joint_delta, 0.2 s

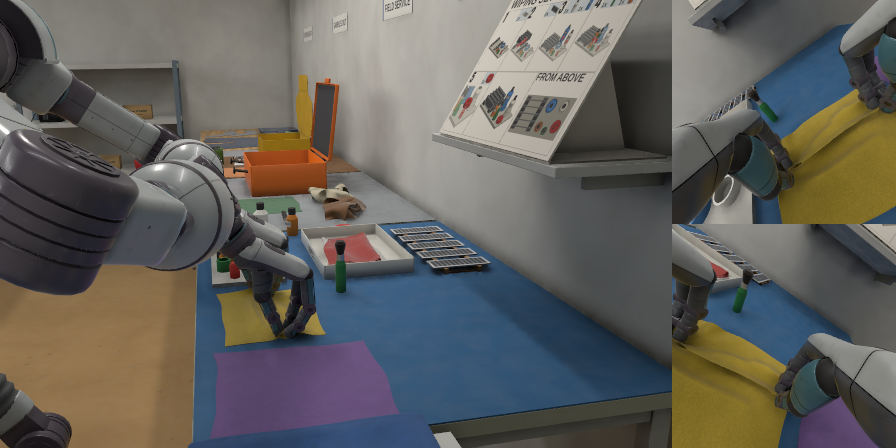R joints 87 51 -95 127 22 -74 86, 583 -116 22, 1 0 -100, 100 4 1, 0, tips 21 46 154, 30 64 155, 6 64 155. L joints 71 45 -79 128 17 -86 82, 562 81 21, 1 0 -100, -100 -4 -1, 0, tips 23 -42 153, 30 -64 154, 6 -61 154. Torso joints 468. Base. Camera 512 -1118 455, 16 96 -25, 99 -17 -2

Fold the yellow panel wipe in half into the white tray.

R501500501501501498499500t501510497i500493498m500497499 L501500501502502498499499t500494498i500505498m500503498 B500500500
